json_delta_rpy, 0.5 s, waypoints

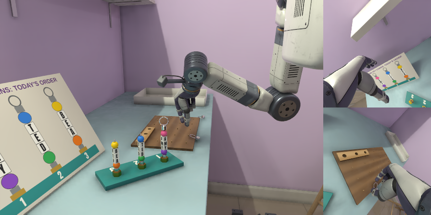R 381 -266 90, -10 -4 -99, 48 -88 -1, 13, tips 15 27 124, 15 66 125, 6 44 74, -10 40 66, -22 39 59. L 625 -20 495, 0 0 -100, -100 0 0, 96, tips 15 12 123, 21 -106 124, 4 -106 125, -13 -107 122, -28 -104 102. Camera 281 565 364, 21 -94 -26, -98 -21 -2

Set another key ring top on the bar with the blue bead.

{"right": {"position": {"x": -40.7, "y": -44.4, "z": -46.7}, "rotation": {"roll": -4.5, "pitch": 7.2, "yaw": -26.8}, "thumb": {"thumb_x": 0.1, "thumb_y": -0.1, "thumb_z": 0.0}, "index": {"index_x": -0.1, "index_y": 0.1, "index_z": 0.0}, "middle": {"middle_x": -0.4, "middle_y": -0.5, "middle_z": 0.0}, "ring": {"ring_x": -0.1, "ring_y": 0.0, "ring_z": 0.1}, "little": {"little_x": 0.6, "little_y": 0.0, "little_z": -0.7}}, "left": {"position": {"x": 0.0, "y": 1.1, "z": -0.3}}}
